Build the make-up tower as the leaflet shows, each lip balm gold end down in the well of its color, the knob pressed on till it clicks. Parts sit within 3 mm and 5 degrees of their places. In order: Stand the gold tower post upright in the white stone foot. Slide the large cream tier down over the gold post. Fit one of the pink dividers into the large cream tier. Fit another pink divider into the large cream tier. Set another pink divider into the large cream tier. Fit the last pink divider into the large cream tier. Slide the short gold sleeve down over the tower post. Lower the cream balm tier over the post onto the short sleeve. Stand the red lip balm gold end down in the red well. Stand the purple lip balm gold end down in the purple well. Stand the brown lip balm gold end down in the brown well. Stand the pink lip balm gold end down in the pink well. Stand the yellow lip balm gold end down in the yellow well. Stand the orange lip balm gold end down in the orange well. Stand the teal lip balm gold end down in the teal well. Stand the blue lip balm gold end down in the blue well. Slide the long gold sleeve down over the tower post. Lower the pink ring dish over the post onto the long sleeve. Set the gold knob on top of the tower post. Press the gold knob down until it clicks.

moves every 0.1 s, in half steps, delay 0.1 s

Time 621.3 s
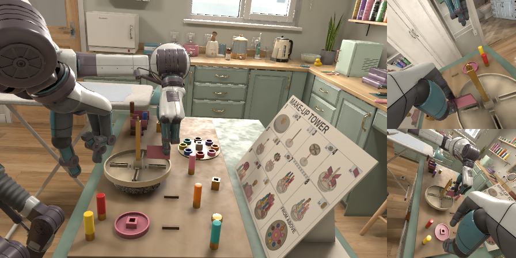C523 R458572372500600500544500590020t521530653i522586655m509554593e351551307 L491598440500600493476507597000t522452653i525432655m509444579e469570579

L500512502
L500504500
hold
hold
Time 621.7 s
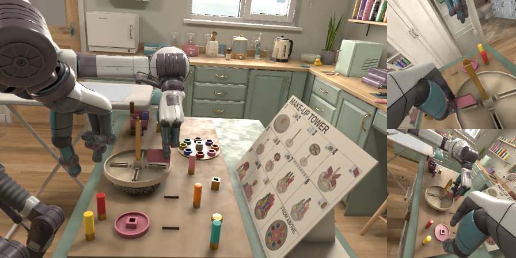C523 R458572372500600500544500590020t521530653i522586655m509554593e351551307 L492599440501600493475507597000t522452653i525432655m509444579e469571579

hold
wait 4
L500502500498500500500
L500504500496500500500
L500508500496500500500
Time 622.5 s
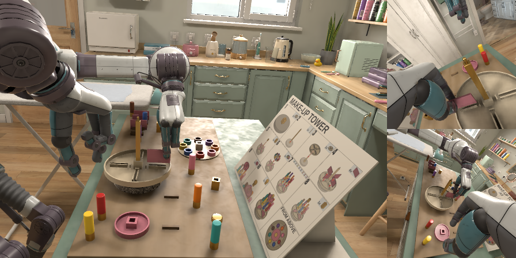C523 R458572372500600500544500590020t521530653i522586655m509554593e351551307 L492600440501600491475509597000t522452653i525432655m509444579e468572580

L500510500
L500512500
L500512500t503489497
L500508500
